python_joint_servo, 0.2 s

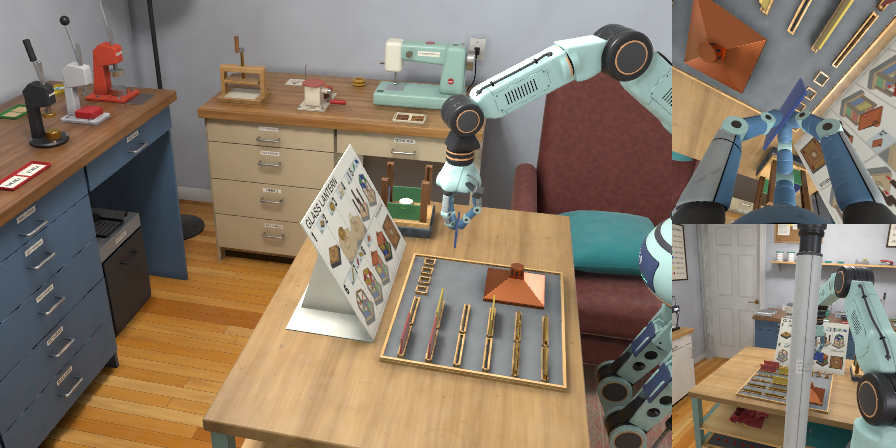R joints -20 39 72 -1 66 23, 558 207 1028, -3 0 -100, 100 -4 -3, 2, tips 0 -10 146, 6 5 146, -7 5 145. Torso joints 306. Base. Camera 560 1626 1780, 17 -86 -48, -98 -19 0
arm.servo_j([-0.350, 0.680, 1.249, -0.023, 1.149, 0.398])
arm.gripper.move(0.002)
arm.move_thumb(0.000, -0.010, 0.146)
arm.move_index(0.006, 0.005, 0.146)
arm.move_middle(-0.007, 0.005, 0.145)
torso.move(0.306)
base.move(0.000, 0.000, 0.000)

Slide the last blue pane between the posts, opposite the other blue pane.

arm.servo_j([-0.250, 0.668, 1.224, -0.023, 1.186, 0.297])
arm.gripper.move(0.000)
arm.move_thumb(0.000, -0.002, 0.142)
arm.move_index(-0.003, -0.002, 0.140)
arm.move_middle(-0.001, 0.000, 0.141)
